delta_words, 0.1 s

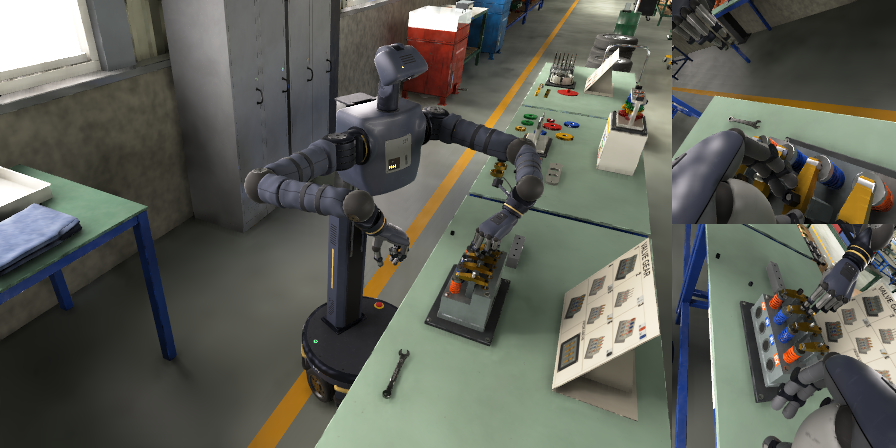R 154 735 1016, 0 100 0, 91 0 43, 24, tips 15 27 124, 23 66 126, 7 66 126, -10 40 66, -21 39 59. L 458 797 1155, 1 100 1, 90 -1 44, 19, tips 15 -30 124, 24 -64 125, 7 -64 125, -10 -40 66, -21 -39 59. Base. Camera 1823, 1 53 85, 100 -3 0

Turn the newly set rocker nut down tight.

R left 1 close 1t500500500i500500500m500500500r500500500l500501500 L left 1 up 1 tipnear 1 ccw 22 open 1t500500500i500500500m500500500r500500499l500500500 B500500500
